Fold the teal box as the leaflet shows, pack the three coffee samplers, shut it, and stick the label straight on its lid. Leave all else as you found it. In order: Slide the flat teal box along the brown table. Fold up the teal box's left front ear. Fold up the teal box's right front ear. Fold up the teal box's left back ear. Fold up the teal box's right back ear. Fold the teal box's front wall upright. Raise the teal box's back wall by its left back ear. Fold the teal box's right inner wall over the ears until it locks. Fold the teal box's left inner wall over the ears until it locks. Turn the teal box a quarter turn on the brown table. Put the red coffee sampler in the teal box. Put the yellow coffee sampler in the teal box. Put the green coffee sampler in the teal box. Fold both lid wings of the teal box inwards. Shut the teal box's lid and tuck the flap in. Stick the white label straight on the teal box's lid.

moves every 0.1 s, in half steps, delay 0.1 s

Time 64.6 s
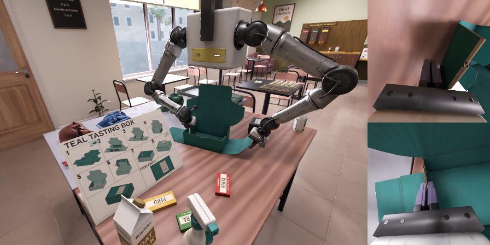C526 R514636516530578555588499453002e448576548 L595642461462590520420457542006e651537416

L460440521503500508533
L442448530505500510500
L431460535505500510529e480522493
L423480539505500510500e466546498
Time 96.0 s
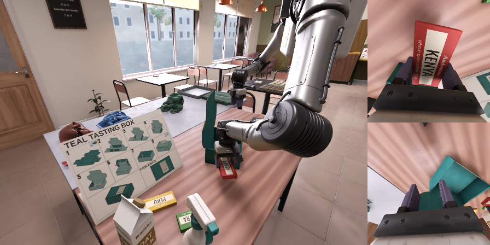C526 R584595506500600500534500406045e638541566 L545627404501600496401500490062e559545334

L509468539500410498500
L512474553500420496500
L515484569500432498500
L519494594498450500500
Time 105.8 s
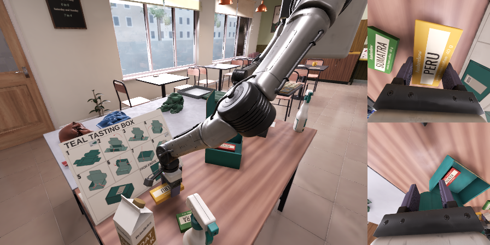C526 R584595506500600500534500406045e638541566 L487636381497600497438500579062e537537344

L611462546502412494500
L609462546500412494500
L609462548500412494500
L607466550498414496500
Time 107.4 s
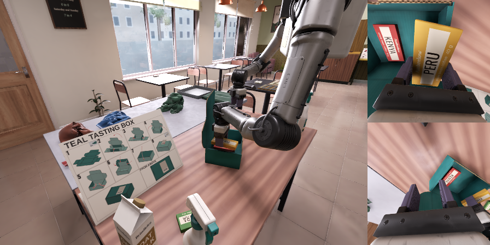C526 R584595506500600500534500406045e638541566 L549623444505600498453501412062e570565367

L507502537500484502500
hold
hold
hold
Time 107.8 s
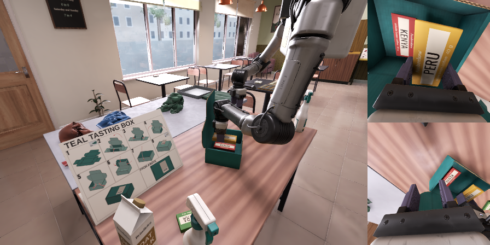C526 R584595506500600500534500406045e638541566 L551624454504600498465500406062e573568377

L502510502
L502524500
L502546500
L502564500
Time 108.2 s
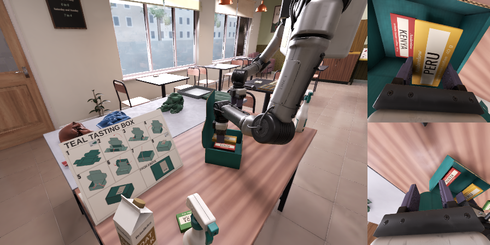C526 R584595506500600500534500406045e638541566 L551626454504600499465500406062e573568377

L502578500e501502520
L500582500e498502524
L498574500
L500560500
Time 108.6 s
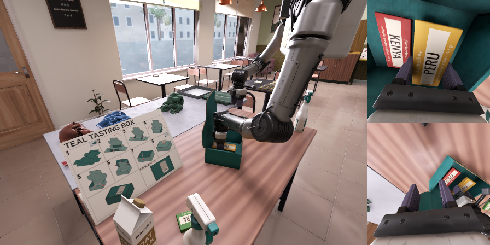C526 R584595506500600500534500406045e638541566 L552641454504600498465500406062e574569381

L500542500500498500500
L500526500500498500510
L498512500500500500509
hold
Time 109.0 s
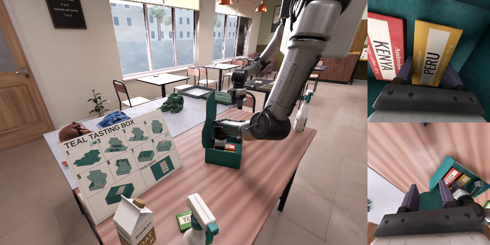C526 R584595506500600500534500406045e638541566 L552651454505600498466500406062e574569385

hold
hold
hold
hold
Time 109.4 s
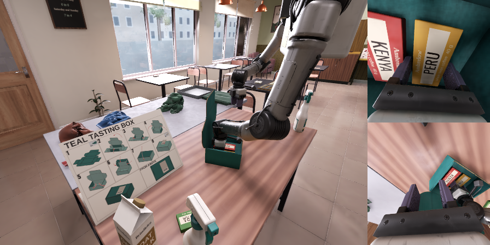C526 R584595506500600500534500406045e638541566 L552651454505600498465500406071e574569385

hold
L500484500
L500464500
L500432500
L500406498
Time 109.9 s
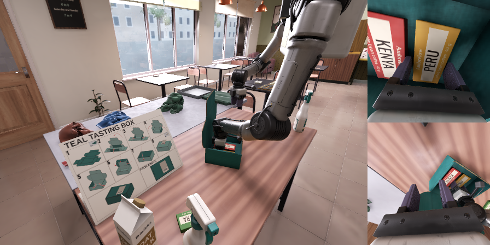C526 R584595506500600500534500406045e638541566 L552648454505600498465500406071e574569384

L498390494500504500500
L495392482500508500521e479490456
L491418457500522498500
L485448429500536498500
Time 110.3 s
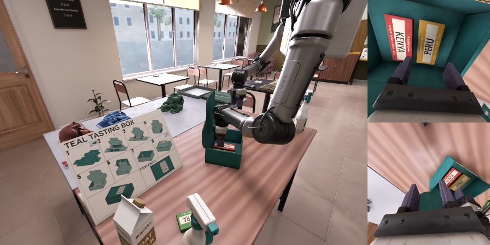C526 R584595506500600500534500406045e638541566 L551627452504600499463500407071e573568376

L479480398502552498500
L475500380502560498500
L471510370502566498500
L469512373502568498500
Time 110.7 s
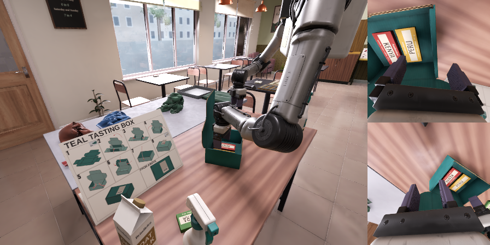C526 R584595506500600500534500406045e638541566 L548621434505600498435502424092e565561357

L463514377504576500500
L454516382504582500500
L444518386504592502500
L436520391502598504500
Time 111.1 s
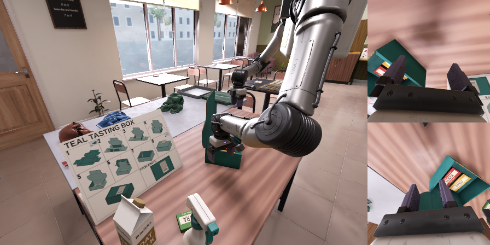C526 R584595506500600500534500406045e638541566 L540624409504600498406503467092e557546336

L434520391502602504500
L434520393502602504500
L434520393500602504500
L435522395498602504500
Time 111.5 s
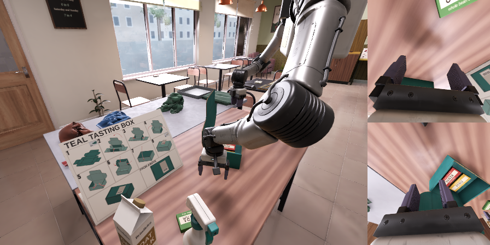C526 R584595506500600500534500406045e638541566 L527628386500600499407501536092e550531327

L437524399498598504500
L443528408498590504500
L457538431498568504500
L473548456498546502500
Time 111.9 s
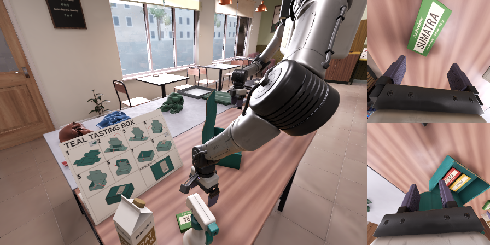C526 R584595506500600500534500406045e638541566 L515633366496600499450499587092e545523324

L487548481498524500500
L497540492
L500524500
hold
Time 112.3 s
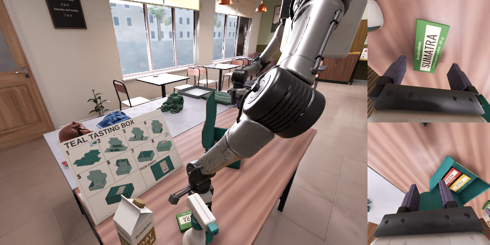C526 R584595506500600500534500406045e638541566 L511642359496600498470500595092e544528328

hold
hold
L502506498
L502514496500500500486
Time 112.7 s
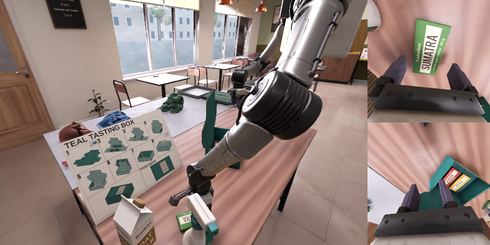C526 R584595506500600500534500406045e638541566 L511643360495600498470500595092e544529328

L502528496
L502536496
L502536500
L500528498
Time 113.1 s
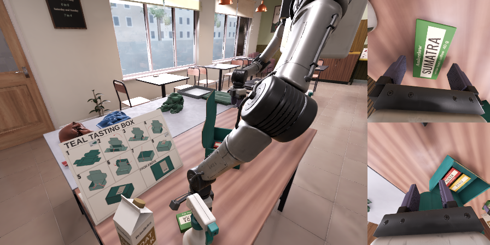C526 R584595506500600500534500406045e638541566 L511648359496600498470500595092e545532331

L498516500
hold
hold
L500500500500500500481
